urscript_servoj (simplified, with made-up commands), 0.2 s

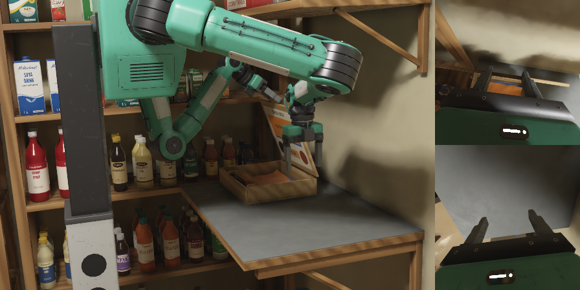R joints 69 25 -99 100 -113 76 -11, 506 -54 178, 1 0 -100, 100 1 1, 85. L joints 8 -9 17 129 5 -85 -18, 567 316 335, 78 0 -62, 1 -100 0, 60. Torso joints 917. Base. Camera -136 -1426 560, 26 94 -20, 96 -28 -5
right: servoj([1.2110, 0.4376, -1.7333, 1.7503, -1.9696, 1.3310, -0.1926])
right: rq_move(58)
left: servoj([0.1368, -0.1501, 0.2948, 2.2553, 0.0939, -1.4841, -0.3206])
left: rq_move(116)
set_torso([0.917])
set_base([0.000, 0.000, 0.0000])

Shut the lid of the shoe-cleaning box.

right: servoj([1.2115, 0.4379, -1.7332, 1.7527, -1.9703, 1.3318, -0.1906])
left: servoj([-0.0005, -0.1700, 0.3196, 2.3559, 0.1329, -1.4779, -0.3452])
left: rq_move(138)
set_base([0.000, 0.000, 0.0002])
